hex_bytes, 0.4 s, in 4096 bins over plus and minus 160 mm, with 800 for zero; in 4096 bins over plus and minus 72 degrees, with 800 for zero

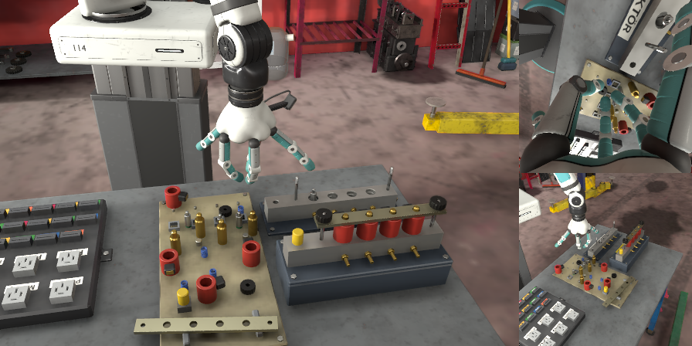R -20 520 738, 1 100 0, -32 0 -95, 18, tips 0 -17 147, 112 -36 129, 10 14 147, -10 14 147, -111 -36 131. Camera 1477, 0 58 82, 100 -1 0

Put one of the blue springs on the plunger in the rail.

7DF8C07F37F8803CE3E2B8008008008008008008008008008008008007F38007F1
